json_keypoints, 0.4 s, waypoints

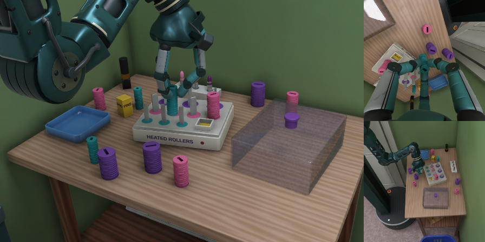R 376 -63 973, -11 11 -99, -45 88 15, 16, tips 0 -16 152, 13 8 152, -16 9 152. Camera -260 -420 1309, 77 41 -49, 44 -89 -5
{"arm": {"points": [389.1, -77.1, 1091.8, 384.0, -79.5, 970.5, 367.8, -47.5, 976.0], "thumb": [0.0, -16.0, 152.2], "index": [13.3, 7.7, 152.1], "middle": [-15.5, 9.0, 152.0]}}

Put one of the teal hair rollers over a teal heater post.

{"arm": {"points": [461.3, -11.1, 1078.0, 454.4, -7.5, 957.7, 445.6, 12.3, 960.8], "thumb": [0.0, -5.9, 147.6], "index": [-0.1, 0.0, 144.7], "middle": [-2.2, 1.4, 145.4]}}
